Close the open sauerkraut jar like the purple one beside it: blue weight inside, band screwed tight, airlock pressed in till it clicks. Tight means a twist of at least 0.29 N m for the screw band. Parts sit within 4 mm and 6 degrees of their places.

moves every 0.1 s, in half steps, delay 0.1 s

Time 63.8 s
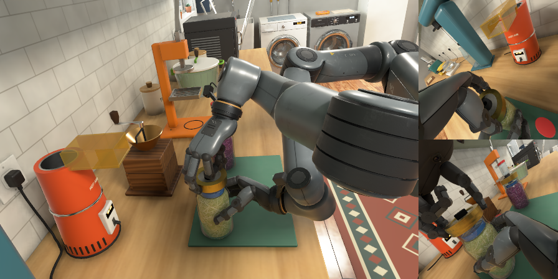C528 R489614380408534483482500598074t517502625i528592627m506592625r484590621e555557434 L487593379500600500572500570069t517497624i527413625m506411625r487460565e538538311

Ri501491501m499488499 L505502502500592500500t502467496i499518499m500518497r500500497
Ri501491501m499488499 L507502502500600500500r500500497
Ri501490501m499488499r500498500 L507502502500602500500r500500497
Ri501490501m499488499 L507502502500604500500r500500497
Ri501490501m499488499 L507502502500602500500
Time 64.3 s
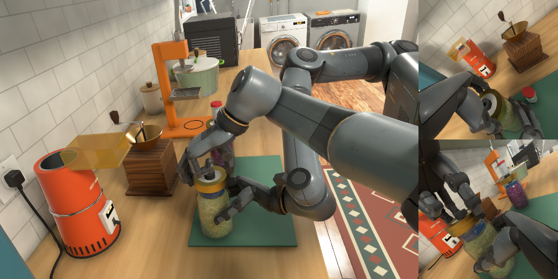C528 R489614380408534483482500598074t517502625i528592627m506592625r483591621e555557434 L488593379500600499599500489067t516496624i527413625m506411624r487460561e552542294

Ri501491501m499488499 L507502502500598500500r500499497
Ri501491501m499488499r500499500 L506502500500592500500e504496499
Ri501490501m499488499 L504502499500588500500
Ri501490502m499488500 L504502499500588500500r500499499
Ri501491501m499488499 L504502499499590498500
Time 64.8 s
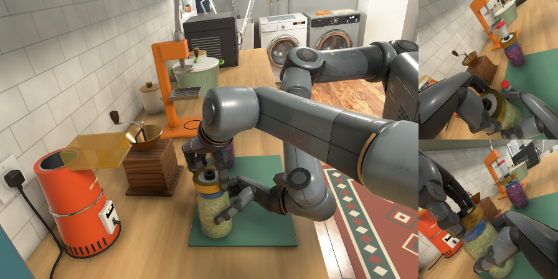C528 R489614380408534483482500598074t517502625i528592627m506592625r483591621e555557434 L488594379500600500554500416067t516496624i527413625m506412624r487459557e560543287

Ri501490501m499488499 L504502499497596499500
Rt502525500i501489501m499489499 L504502499498602501500
Ri501491501m499489499 L504504499497602499500e419514568
Ri501491501m499489499 L503502497497596499500
Ri501491501m499489499 L504502499497582499500
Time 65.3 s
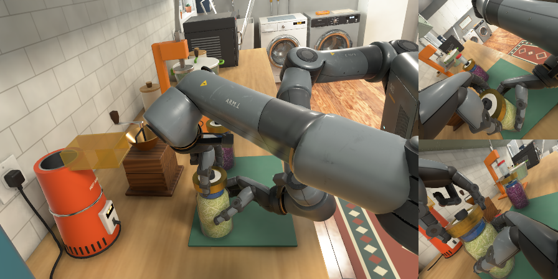C528 R489614380408534483482500598074t517501625i528592627m506592625r483591621e555557434 L488593379500600501467501406067t517496624i527413625m506412624r487458557e548544296

Ri501491501m499489500 L504502499497560499500
Ri501491501m499489500 L506502498498532501500
R504500500i501491501m499489500 Lt496467496r500499500
Ri501491501m499489500
Rt501525500i501491501m499489499
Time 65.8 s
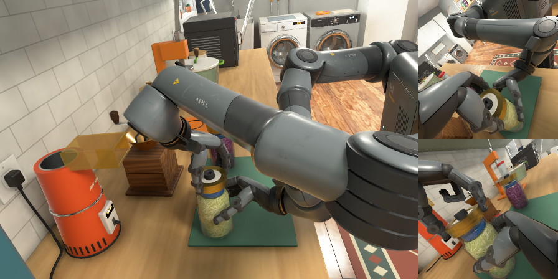C528 R489615380407534485483499599074t517502625i528592627m506592625r484591621e555557434 L488594379500600501437501423067t522496624i527413625m506412624r487458557e539547304

Rt500515501i501494501m499493500 Lt496480499i499511500m500510499
Rt500502500i500499500m500499500r500499500 L506500498t500497500i500502500m500502500
Rt500499500i500501500m500501500r500501500 Lt501501500i500499500m500499500
Rt500499500i500501500m500502500r500502500 L504498499t501501500i500498500m500499500
Rt500499500i500502500m500502500r500503500 L504488499498502501500t500501500i500498500m500498500
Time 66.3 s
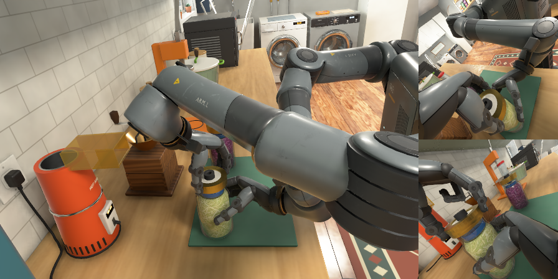C528 R489614380407534484483500599078t517499625i528594627m506593625r483591621e555557434 L489594379500600501436501423071t522499624i527412625m506411624r486457557e539547304

Rt500499500i500502500m500503500r500504500 L504466499t500502500i500497500m500498500e486490525
R511500500t500498500i500502500m500503500 L503446507t498505500i501494500m500494500r500501503e484484532
R532494505i500502500e503482501 L503430525500502500500t497503500r500502506e475484546
R550490508t500501500r500501500e504468500 L504438548t496501500r500502507e467486560
R563484512t500499500i500502500m500504500r500504500e506462500 L502474572498504501500m500499500r500501505e460496573
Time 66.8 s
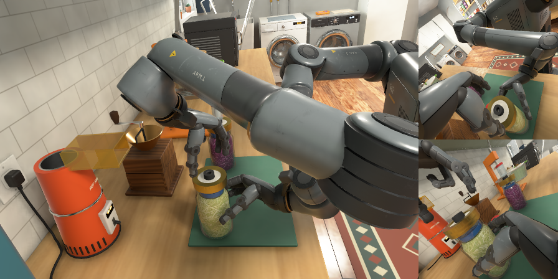C528 R493614381408534483482500598084t517497625i528597626m506596625r483595621e555554434 L488581382500600501435500424081t519503624i528406625m506405625r487459561e539543307

R563482512t500496499i500504499m500507500r499508500e510460498 L502518583498504501500i500499500r500501504e456512575
R550480508t500495499e508468503 L500556573500504500500e461522566
R532482505t500496499i500503499 L499580554500504500500r500500502e470532550
R515490501t500497499m500501499 L500592534501504502500e472540539
Ri500502499 L503590518503504501500e477536530
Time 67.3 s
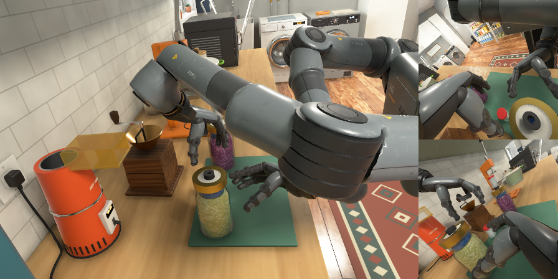C528 R506608383408534483482500598093t517492624i528600625m506603625r482603621e558544434 L488591401500600499432500426081t517502624i528405625m506404625r487460566e531545320

L503576507
L505552502501502502500
L504526500
L504510500
hold
